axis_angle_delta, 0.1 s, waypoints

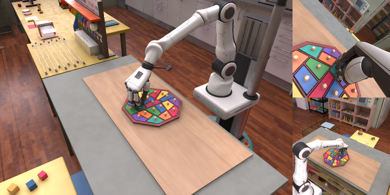R 644 -31 47, 0 -1 -100, 97 24 0, 5, tips 22 52 177, 35 78 178, 9 79 178, -14 58 87, -31 57 78. Base. Camera 1097 796 797, -41 -69 -60, -85 52 -1

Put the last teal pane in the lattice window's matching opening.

position: 0.0 0.0 1.9; gripper: 3.3; thumb: 0.0 -1.6 0.0; index: -0.1 1.8 0.0; middle: 0.0 1.7 0.0; ring: 0.0 0.0 0.3; little: 0.0 0.0 0.2
base: 0.0 0.0 0.0
